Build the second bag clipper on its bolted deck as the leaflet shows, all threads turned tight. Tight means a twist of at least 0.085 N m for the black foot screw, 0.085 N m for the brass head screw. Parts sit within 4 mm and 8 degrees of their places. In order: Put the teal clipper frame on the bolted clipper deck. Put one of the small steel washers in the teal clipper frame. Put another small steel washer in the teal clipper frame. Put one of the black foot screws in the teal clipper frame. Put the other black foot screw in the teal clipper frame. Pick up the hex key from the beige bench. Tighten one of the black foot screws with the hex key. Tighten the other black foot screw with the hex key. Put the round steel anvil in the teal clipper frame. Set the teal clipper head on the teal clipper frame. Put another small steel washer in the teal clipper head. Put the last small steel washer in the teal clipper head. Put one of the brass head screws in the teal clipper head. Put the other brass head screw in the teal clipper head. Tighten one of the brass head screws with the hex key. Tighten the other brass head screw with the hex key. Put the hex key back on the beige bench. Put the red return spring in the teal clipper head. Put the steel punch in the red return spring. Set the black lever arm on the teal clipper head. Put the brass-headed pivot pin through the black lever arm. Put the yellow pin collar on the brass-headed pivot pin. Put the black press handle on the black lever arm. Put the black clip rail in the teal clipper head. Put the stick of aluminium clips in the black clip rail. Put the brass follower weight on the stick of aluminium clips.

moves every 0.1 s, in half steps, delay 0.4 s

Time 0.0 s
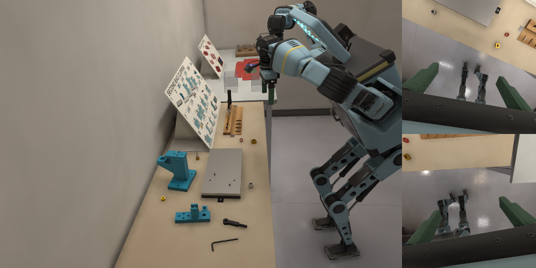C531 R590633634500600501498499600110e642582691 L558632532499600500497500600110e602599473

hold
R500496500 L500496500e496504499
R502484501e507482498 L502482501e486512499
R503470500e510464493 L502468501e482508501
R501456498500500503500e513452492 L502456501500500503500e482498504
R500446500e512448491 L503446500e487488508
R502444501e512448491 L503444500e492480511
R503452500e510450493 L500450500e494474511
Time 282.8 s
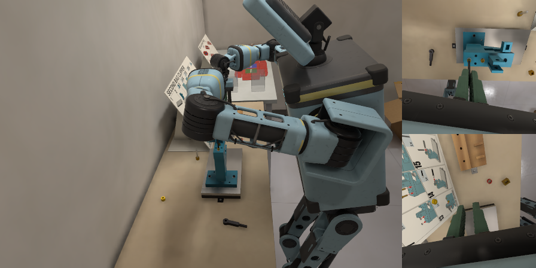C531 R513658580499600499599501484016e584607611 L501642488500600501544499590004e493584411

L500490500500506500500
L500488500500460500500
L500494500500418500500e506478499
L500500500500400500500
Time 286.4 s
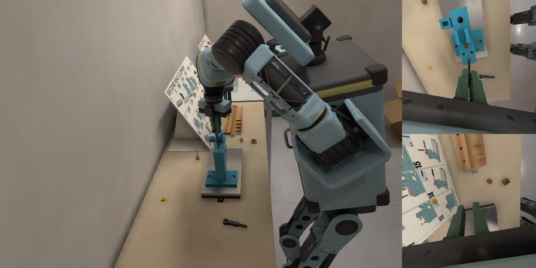C531 R513658580499600499599501484016e584607611 L501641489498600500583502444004e518547425

L500504500500542500500
L500504500500586500500
L500504500501604498500
L500504500501606498500
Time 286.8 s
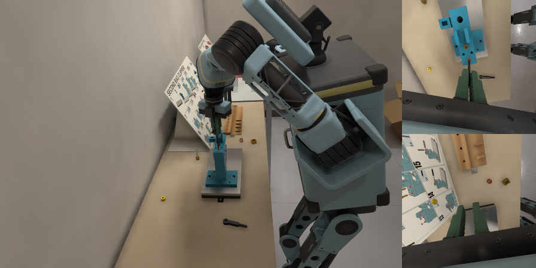C531 R513658580499600499599501484016e584607611 L501642489498600500583502444004e518547425

L500504500501608498500
L500504500500608500500e470532480
L500504500500608500500
L500504500501606498500
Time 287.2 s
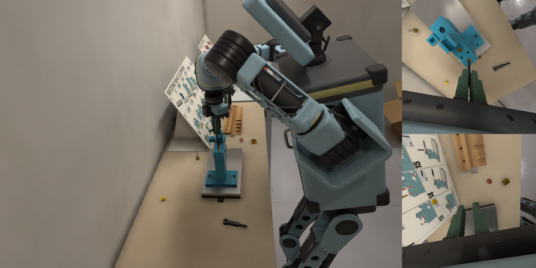C531 R513658580499600499599501484016e584607611 L501642489497600501538502407004e513551421

L500504500501606498500
L500504500500606500500e477534487
L500504500500606500500
L500504500500606500500
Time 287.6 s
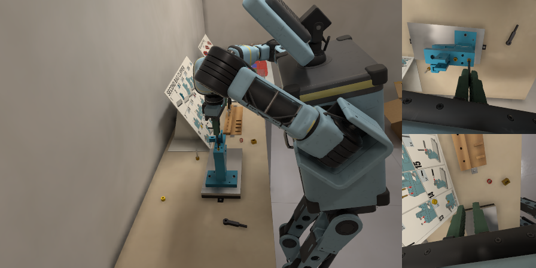C531 R513658580499600499599501484016e584607611 L501642489497600502461501408004e506558417

L501504498501606498500e481532488
L501504498501606498500
L501504498500606500500
L500504500500606500500
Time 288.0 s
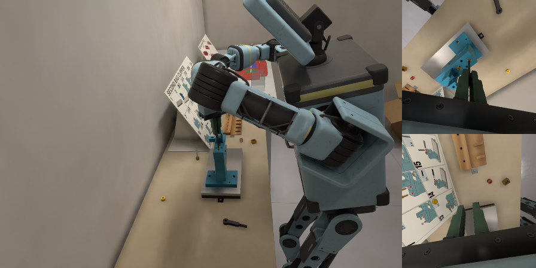C531 R513658580499600499599501484016e584607611 L501642489498600503408500462004e501565413

L500504500500606500500e488528499
L500504500500606500500
L500504500500606500500
L498504499500606500500e490526500
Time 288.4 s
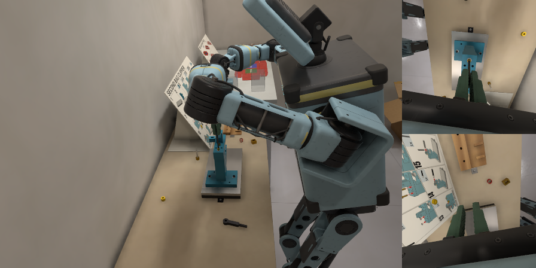C531 R513658580499600499599501484016e584607611 L501642489500600503407498538004e498572412

L498504499500606500500
L498504499500606500500
L498504499500606500500e493520502
L498504499500606500500
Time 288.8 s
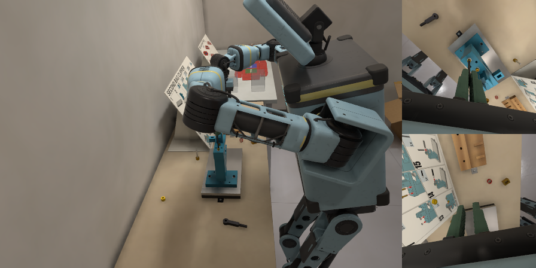C531 R513658580499600499599501484016e584607611 L501642489500600502452498588004e495578411

L498504499500606500500
L500504500500604500500
L500504500500588500500e498512503
L500502500500568500500
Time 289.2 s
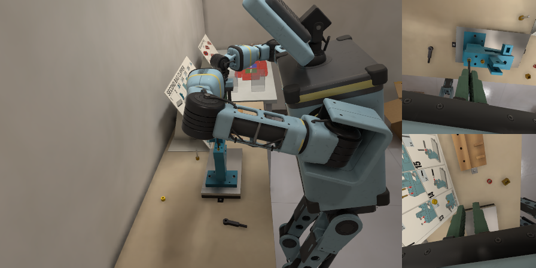C531 R513658580499600499599501484016e584607611 L501642488501600501537498593004e494582411

L500496500500540500500
L500490500500508500500
L500490500500460500500
L500494500500418500500
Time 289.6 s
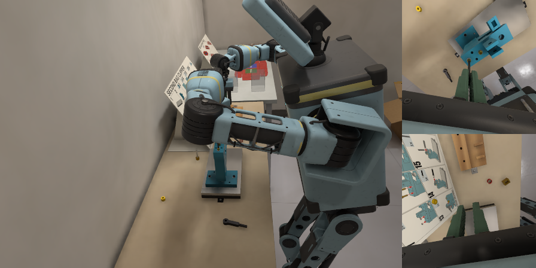C531 R513658580499600499599501484016e584607611 L501642488500600500588500548004e493586412

L500500500500400500500
L498500499500396500500e507478498
L500500500500396500500
L500498500500396500500
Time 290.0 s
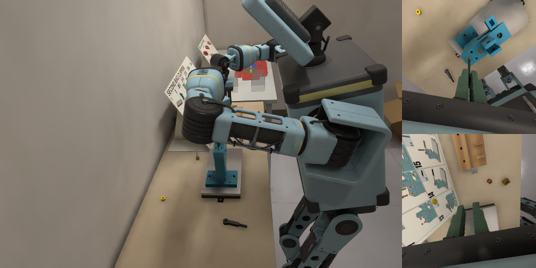C531 R513658580499600499599501484016e584607611 L501641488500600500583500556004e493585412

L500502500501396498500
L500500500501396498500e508474499
L500500500500398500500
L500500500500398500500
